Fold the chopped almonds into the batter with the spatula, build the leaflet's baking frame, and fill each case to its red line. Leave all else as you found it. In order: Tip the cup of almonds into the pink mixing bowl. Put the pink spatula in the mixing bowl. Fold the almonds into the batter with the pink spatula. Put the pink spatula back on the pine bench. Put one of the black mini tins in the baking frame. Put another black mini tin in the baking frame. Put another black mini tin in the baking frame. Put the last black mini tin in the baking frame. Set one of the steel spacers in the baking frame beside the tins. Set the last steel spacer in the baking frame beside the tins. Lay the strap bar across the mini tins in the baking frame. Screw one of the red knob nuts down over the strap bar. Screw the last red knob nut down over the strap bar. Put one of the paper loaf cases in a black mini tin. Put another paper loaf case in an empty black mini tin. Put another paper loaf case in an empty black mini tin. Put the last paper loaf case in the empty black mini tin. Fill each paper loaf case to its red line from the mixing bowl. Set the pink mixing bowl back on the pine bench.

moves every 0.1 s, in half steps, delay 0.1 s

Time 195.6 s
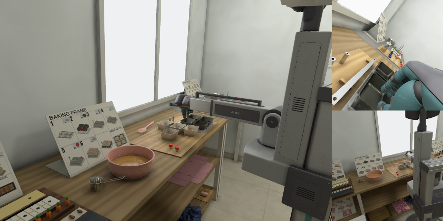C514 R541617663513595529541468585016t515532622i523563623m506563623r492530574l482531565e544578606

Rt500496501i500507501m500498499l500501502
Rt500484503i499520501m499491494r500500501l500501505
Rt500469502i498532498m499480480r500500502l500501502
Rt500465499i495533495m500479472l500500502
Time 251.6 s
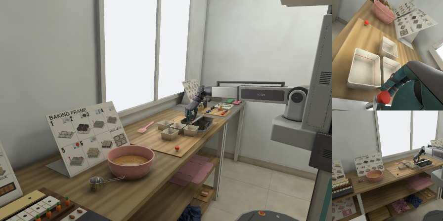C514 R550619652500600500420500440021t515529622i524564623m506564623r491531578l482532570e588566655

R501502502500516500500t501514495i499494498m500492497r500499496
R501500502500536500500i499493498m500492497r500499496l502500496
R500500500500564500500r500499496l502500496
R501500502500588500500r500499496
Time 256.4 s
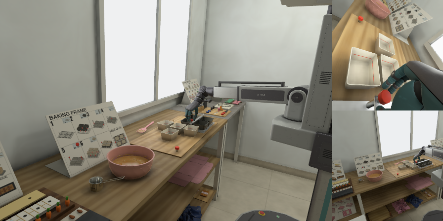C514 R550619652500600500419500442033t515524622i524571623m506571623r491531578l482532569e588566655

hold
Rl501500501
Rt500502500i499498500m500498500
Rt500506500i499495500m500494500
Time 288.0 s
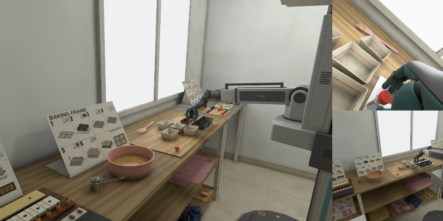C514 R550620652500600500413500549033t515524622i524571623m506572623r492529572l482531564e595566627

Rr499501503l500501502
Rl500501502
R499496503t500498500i500502500m500502500r499501502l500501502
R501480502t500496500i500504500m500504500
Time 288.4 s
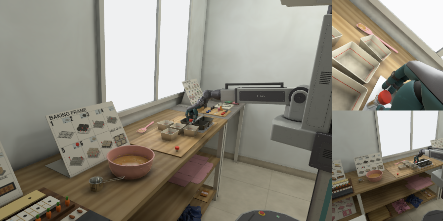C514 R550620652500600500413500549030t515525622i524570623m506570623r491530577l482532569e595566627

R498464495499498498500r500501501
R489468466499492498500
R479482435500484500500
R474494413498478501500
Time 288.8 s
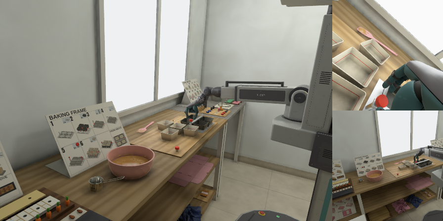C514 R548614647501600500411501546038t514521622i524574623m506574623r491531578l481532570e594561622

R469498404498476501500
R467498403498476501500
R467500403498476501500
R468500400498476501500
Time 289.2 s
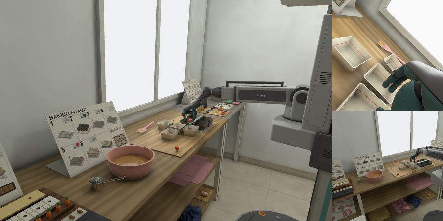C514 R542613629501600500405501532038t515521622i524574623m506574623r491531578l482532570e591561612

R468500400498474501500
R469500402498474501500
R469500402498476501500
R469500402498476501500
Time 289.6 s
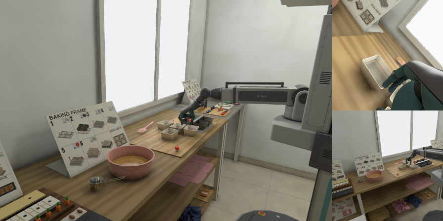C514 R535613604501600500401501512038t515521622i524574623m506574623r491531578l482532570e585561595

R469500402498474501500
R469500402498474501500
R469500402498476501500
R469500402498476501500
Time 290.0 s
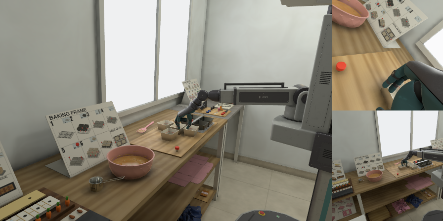C514 R529613585500600500400500495038t515521622i524574623m506574623r491531578l482532570e580561585

R469502404498476501500
R469516409498476501500
R472534418498480501500
R482552447498486501500
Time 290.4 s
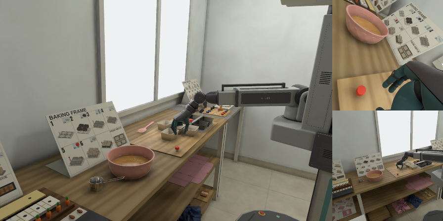C514 R522614564500600500403500478038t515521622i524574623m506574623r491531578l482532570e573562572

R492560477
R498548495
R499528503
R500512504
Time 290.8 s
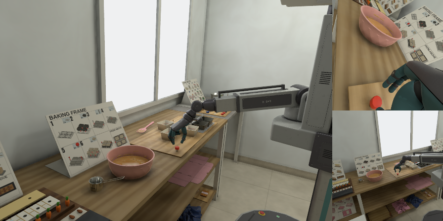C514 R520625556500600500404500472038t515521622i524574623m506574623r491531578l482532570e570571567

hold
R501500502
hold
R501502502
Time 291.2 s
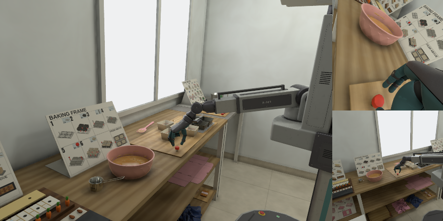C514 R520627556500600500404500472038t515521622i524574623m506574623r491531578l482532570e570572567

R502514504500498500500
R502528504
R502528504
R501522502
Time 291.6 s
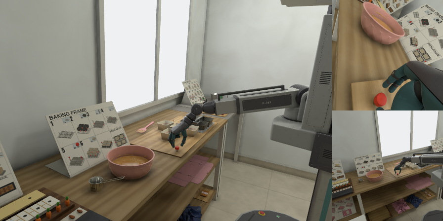C514 R520631557500600500404500471038t515521622i524574623m506574623r491531578l482532570e570576567

R501512502
hold
hold
hold
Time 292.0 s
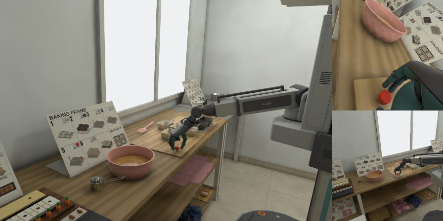C514 R520633556500600500404500471038t515521622i524574623m506574623r491531578l482532570e570578567

hold
hold
R499498503
hold
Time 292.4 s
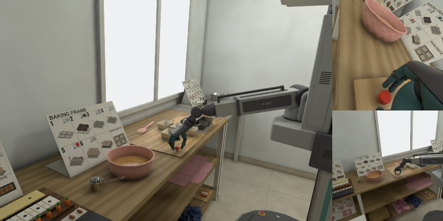C514 R520633556500600500404500471038t515521622i524574623m506574623r491531578l482532570e570577567

hold
hold
Rt500505500i500496500m500497500
Rt500506500i500494500m500496500
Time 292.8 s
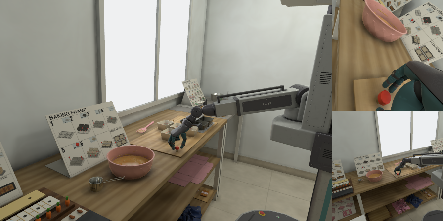C514 R520633557500600500404500471038t515521622i524574623m506574623r491531578l482532570e570577567

Rt500506500i500494500m500496500
Rt500505500i500494500m500496500
Rt500505500i500494500m500496500
Rt500504500i500494500m500496501
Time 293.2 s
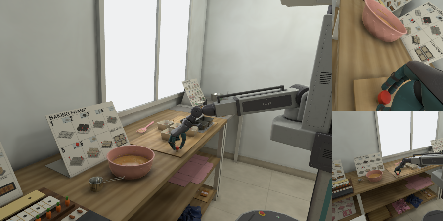C514 R520633557500600500404500471025t515528622i524567623m506569623r491531578l482532570e570577567

Rt500505500i500494499m500496500
Rt501500500i499499500m500495500
Rm500494500
Rt501503499i499499500m500499500
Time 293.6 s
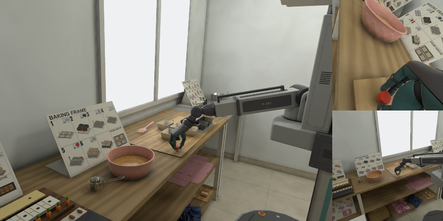C514 R520633557500600500404500471021t515529623i524564623m506564623r491531578l482532570e570577567

Rt501511497i499495499m500499499r500500498l501500500
Rt501517495i499492499m500496498r500499496l502499496
R500488504m500494497
R500470504i499491498m500493497r500499496l502499496
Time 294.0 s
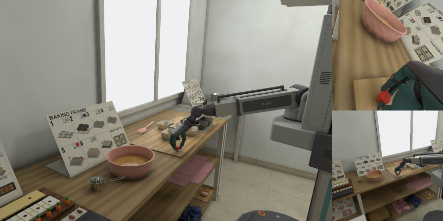C514 R520633557500600500404500471018t515531622i524564623m506564623r491531576l482532568e570577567

R501444502r500499496l502499496
R501420502t501515495r500499496l501499496
R504410514r500499496l501499496
R512412536t502517494i499491498m500492497r500499496l501500496
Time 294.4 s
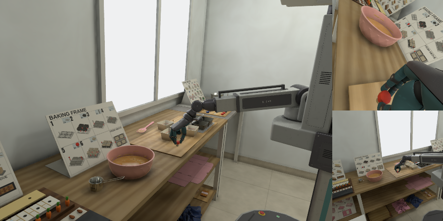C514 R520622557500600500404500471018t514531622i524564623m506564623r492530573l484530563e570568567

R525432564t502519493i498490498r500499496
R536466589m499491497r500499496l500500498
R541492604i498489497r500499496l500500498
R543500608t503519493r500500496
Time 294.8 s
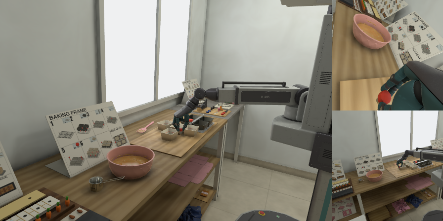C514 R525608569500600500404500471018t514531622i524563623m506564623r492529569l484530559e575557577

R543500608
R542500606
R542500606i498490498r500500497l500501500
R542500606
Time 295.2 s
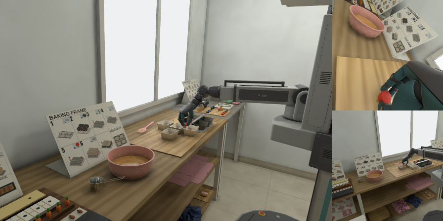C514 R535608594499600499404499471017t514531622i524563623m505563623r492528566l483530557e585557600

R543500608
R543500608
R542500606
R542500606
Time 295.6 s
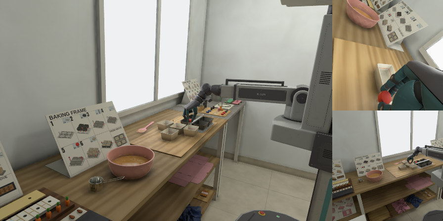C514 R544608617499600499404499471017t514531622i524563623m505563623r492528565l483531557e592557619

R542500606
R543500608
R542500606
R542500606
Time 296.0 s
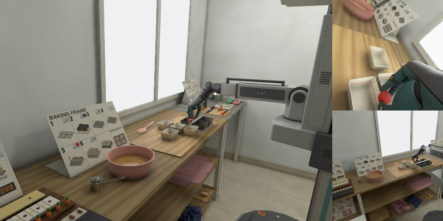C514 R553608639499600499404499471017t514531622i524563623m505563623r492528565l483531557e599557638

R542500606
R542500606
R542500606
R542500606
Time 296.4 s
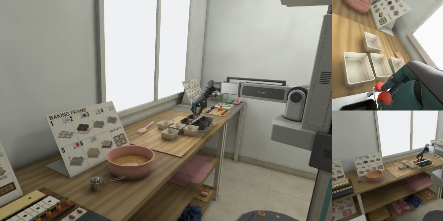C514 R562608662499600499404499471017t514531622i524563623m505563623r492528565l483531557e605557658

R542500606
R542500606
R541500604
R541500604
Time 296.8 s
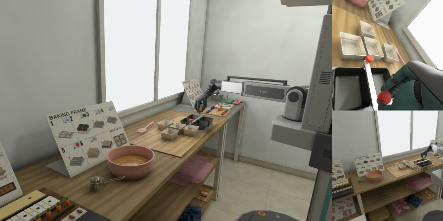C514 R570608682499600499404499471017t514531622i524563623m505563623r492528565l483531557e610557673

R542500606
R544500605
R536510589
R525526564
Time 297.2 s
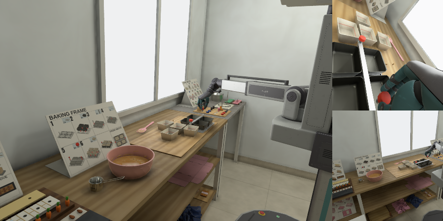C514 R579608704500600499404499471017t514531622i524562623m505564623r492528565l483531557e617557695

R514536535502502499500m501490496r500501498
R504532514
R501522502
hold
